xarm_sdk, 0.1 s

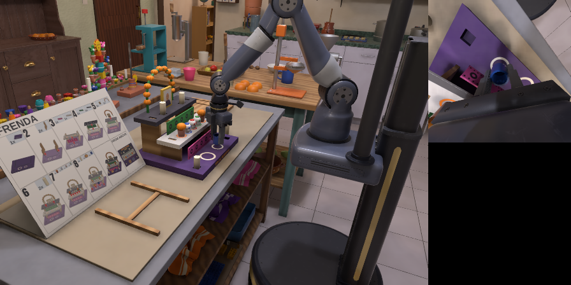R 446 173 66, 0 -1 -100, -87 49 0, 36. Base. Camera -2 1199 595, 37 -82 -44, -90 -43 4
arm.set_servo_cartesian([445.9, 173.2, 65.9, -179.9, -0.3, -119.4])
arm.set_gripper_position(275)
base.move(0.0, 0.0, 0.0)

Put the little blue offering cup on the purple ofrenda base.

arm.set_servo_cartesian([445.5, 172.8, 63.6, -179.9, -0.2, -119.5])
arm.set_gripper_position(229)
base.move(0.0, 0.2, 0.0)
